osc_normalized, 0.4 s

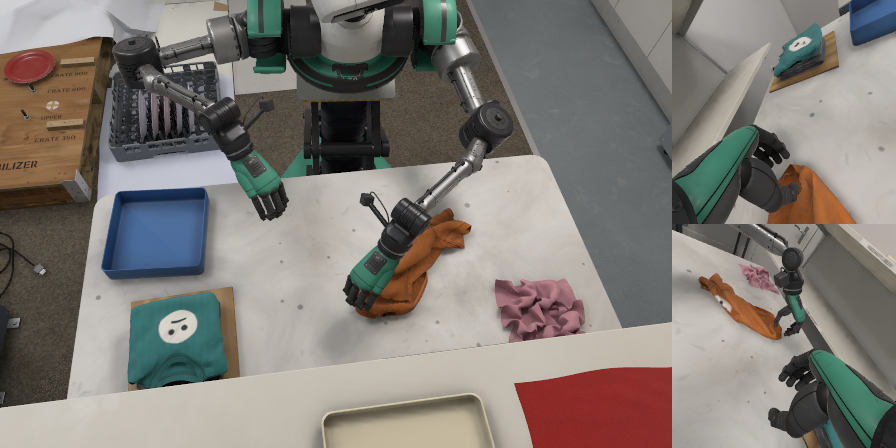R 513 -196 168, 0 0 -100, 74 67 0, 40, tips 15 20 124, 21 74 125, 4 74 125, -13 75 121, -28 77 109. L 683 3 66, 0 0 -100, -66 75 0, 35, tips 15 -22 124, 21 -72 125, 4 -72 125, -12 -72 122, -28 -74 109. Base. Camera 1158 -92 1093, -53 4 -85, 4 100 2

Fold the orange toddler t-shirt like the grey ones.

[0.000, 0.000, 0.000, 0.000, 0.000, 0.000, 0.17, 0.000, 0.000, 0.000, 0.000, 0.000, 0.000, 0.000, 0.000, 0.000, 0.000, 0.000, 0.000, 0.000, 0.000, 0.000, 0.004, 0.183, 0.229, 0.000, 0.000, 0.000, 0.25, 0.000, 0.000, 0.000, 0.000, 0.000, 0.000, 0.000, 0.000, 0.000, 0.000, 0.000, 0.000, 0.000, 0.000, 0.000, 0.000, 0.000, 0.000]
